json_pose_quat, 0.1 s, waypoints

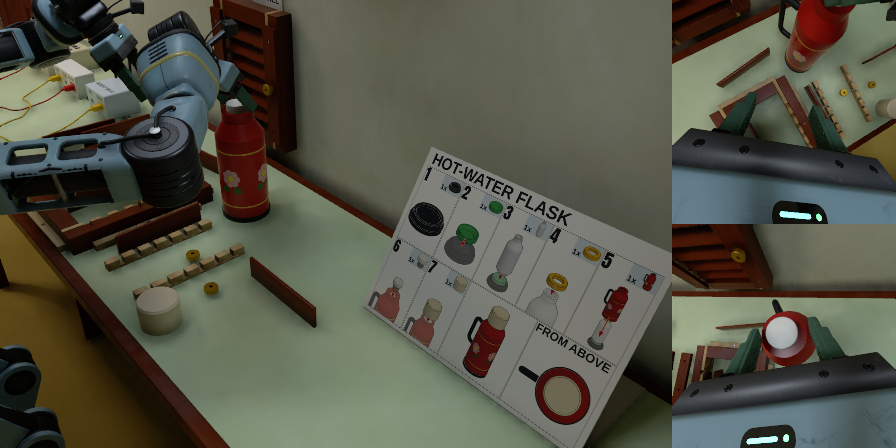R 620 -93 256, 59 26 -76, 38 -93 -2, 62. L 493 56 264, 42 -28 -86, -55 -83 0, 70. Base. Camera 121 -1189 740, 47 70 -54, 83 -56 0
{"right": {"position": [0.620, -0.093, 0.256], "rotation": [0.076, -0.921, -0.177, -0.337], "gripper": 0.062}, "left": {"position": [0.493, 0.056, 0.264], "rotation": [0.077, 0.923, -0.279, 0.253], "gripper": 0.070}, "base": [0.000, 0.000, 0.000]}

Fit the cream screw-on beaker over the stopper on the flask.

{"right": {"position": [0.615, -0.095, 0.277], "rotation": [0.077, -0.921, -0.183, -0.335]}, "left": {"position": [0.494, 0.055, 0.264], "rotation": [0.079, 0.922, -0.284, 0.252]}}
